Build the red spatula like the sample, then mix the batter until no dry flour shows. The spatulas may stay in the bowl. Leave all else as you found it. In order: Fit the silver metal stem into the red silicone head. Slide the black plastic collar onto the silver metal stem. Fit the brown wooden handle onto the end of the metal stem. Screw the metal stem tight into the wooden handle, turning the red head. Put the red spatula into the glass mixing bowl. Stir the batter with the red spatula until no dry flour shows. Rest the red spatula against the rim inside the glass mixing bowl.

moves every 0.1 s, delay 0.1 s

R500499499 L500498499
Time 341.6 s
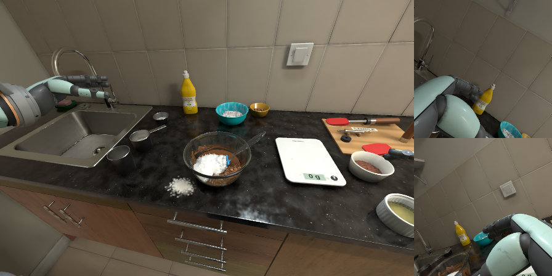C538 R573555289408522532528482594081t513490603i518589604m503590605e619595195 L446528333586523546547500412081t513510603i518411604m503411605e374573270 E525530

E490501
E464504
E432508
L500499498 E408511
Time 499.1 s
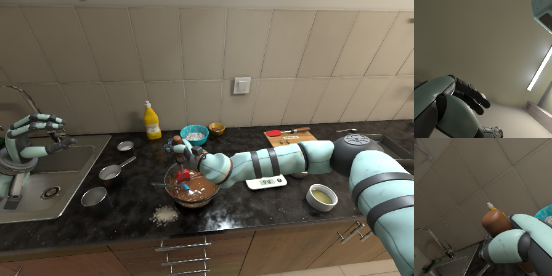C536 R467581346401512499499498600000t510554591i518536561m504531558e579558313 L428548318595495531500599515030t513482604i518439606m503440605e373533252 E494533

R517497466497500498500
R524499470497500497500
R530499478498500496500
R534499488499499495500
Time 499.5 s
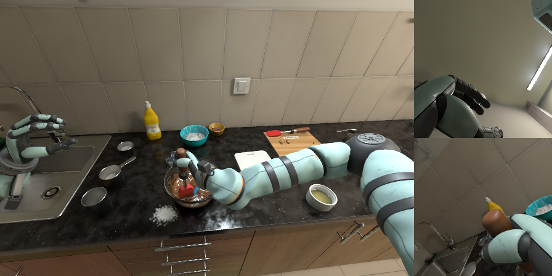C536 R473581332401514500500503600000t510554591i518536561m504531558e586556311 L428548318595495531500599515030t513482604i518439606m503440605e373533252 E494533

R534500504500499495500e525477487
R530500517502500496500e521480488
R520500526503500497500e513490492
R512500530503500498500e504496497
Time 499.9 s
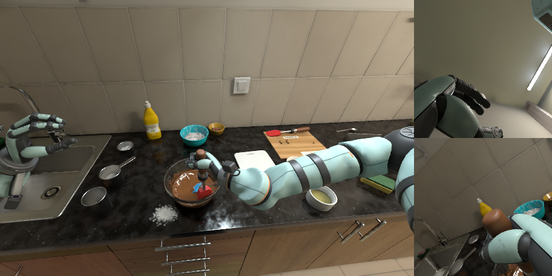C536 R487582333402520500500502600000t510554591i518536561m504531558e597548306 L428548318595495531500599515030t513482604i518439606m503440605e373533252 E494533

R505500524502500499500
R502499515502500499500
R501497506
hold
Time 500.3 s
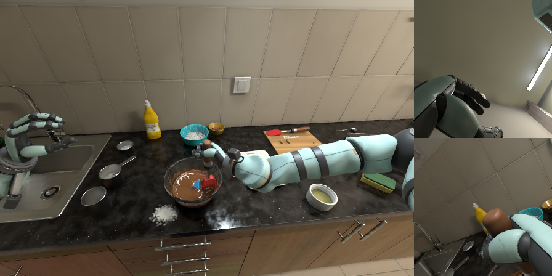C536 R489582343402521500500499600000t510554591i518536561m504531558e598548305 L428547318595495531500599514030t513482604i518439606m503440605e373533252 E494533

R502498499
hold
hold
hold
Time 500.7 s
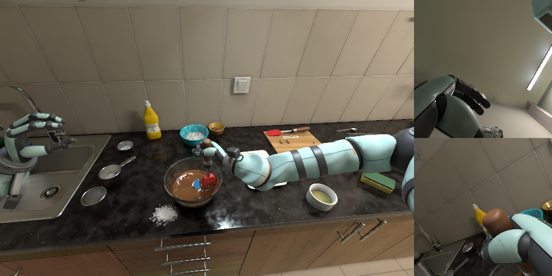C536 R489582344402521500500499600000t510554591i518536561m504531558e598548305 L428547318595495531500599515030t513482604i518439606m503440605e373533252 E494533

hold
hold
hold
hold
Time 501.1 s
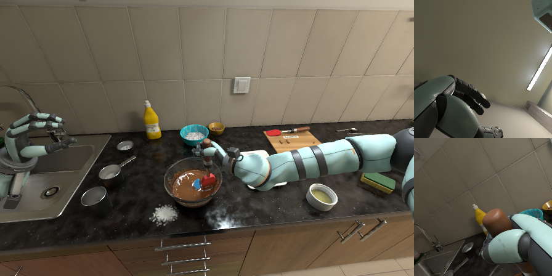C536 R489582344402521500500499600000t510554591i518536561m504531558e598548305 L428547318595495531500599515030t513482604i518439606m503440605e373533252 E494533

hold
hold
hold
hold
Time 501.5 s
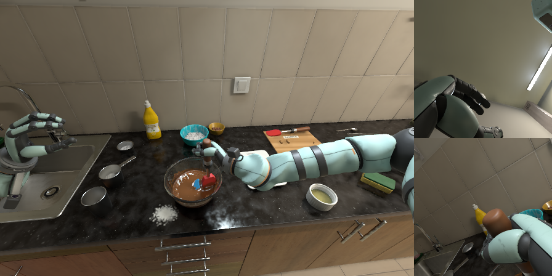C536 R489582344402521500500499600000t510554591i518536561m504531558e598548305 L428547318595495531500599515030t513482604i518439606m503440605e373533252 E494533

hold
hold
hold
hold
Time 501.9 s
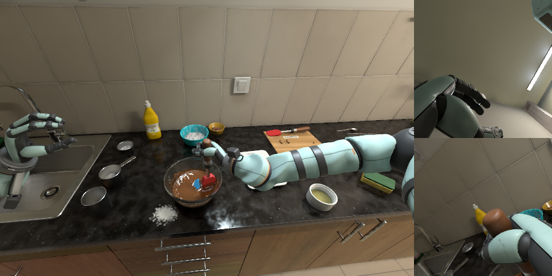C536 R489582344402521500500499600000t510554591i518536561m504531558e598548305 L428547318595495531500599515030t513482604i518439606m503440605e373533252 E494533

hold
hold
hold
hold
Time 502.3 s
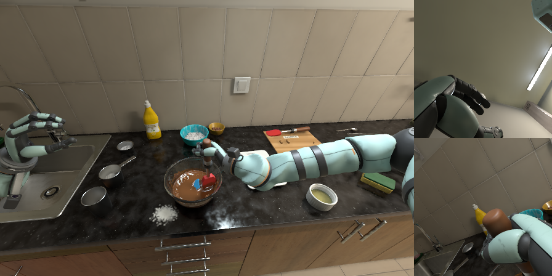C536 R489582344402521500500499600000t510554591i518536561m504531558e598548305 L428547318595495531500599515030t513482604i518439606m503440605e373533252 E494533

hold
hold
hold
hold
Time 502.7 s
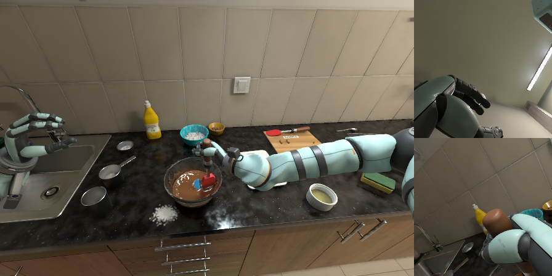C536 R489582344402521500500499600000t510554591i518536561m504531558e598548305 L428547318595495531500599515030t513482604i518439606m503440605e373533252 E494533

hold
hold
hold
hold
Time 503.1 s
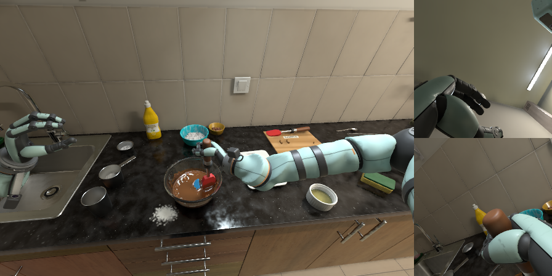C536 R489582344402521500500499600000t510554591i518536561m504531558e598548305 L428547318595495531500599515030t513482604i518439606m503440605e373533252 E494533

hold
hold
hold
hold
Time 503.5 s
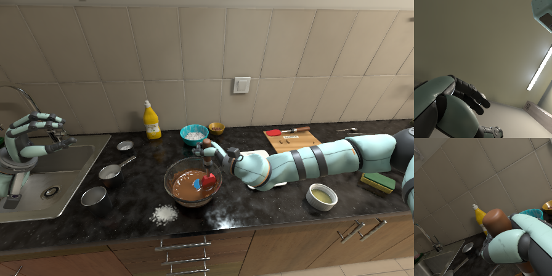C536 R489582344402521500500499600000t510554591i518536561m504531558e598548305 L428547318595495531500599515030t513482604i518439606m503440605e373533252 E494533

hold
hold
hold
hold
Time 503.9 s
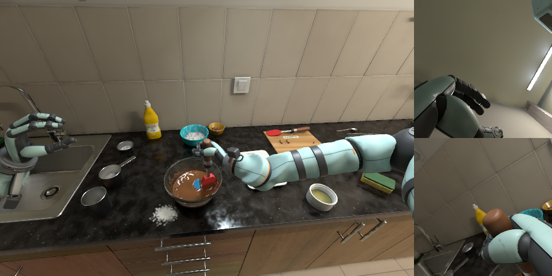C536 R489582344402521500500499600000t510554591i518536561m504531558e598548305 L428547318595495531500599515030t513482604i518439606m503440605e373533252 E494533

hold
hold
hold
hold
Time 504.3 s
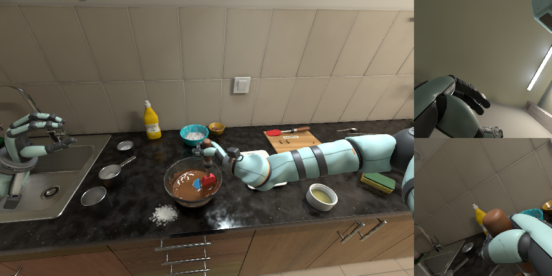C536 R489582344402521500500499600000t510554591i518536561m504531558e598548305 L428547318595495531500599515030t513482604i518439606m503440605e373533252 E494533

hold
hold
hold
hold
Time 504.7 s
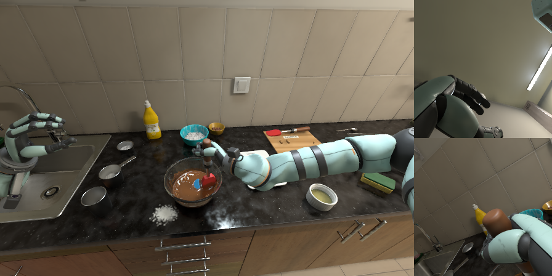C536 R489582344402521500500499600000t510554591i518536561m504531558e598548305 L428547318595495531500599515030t513482604i518439606m503440605e373533252 E494533

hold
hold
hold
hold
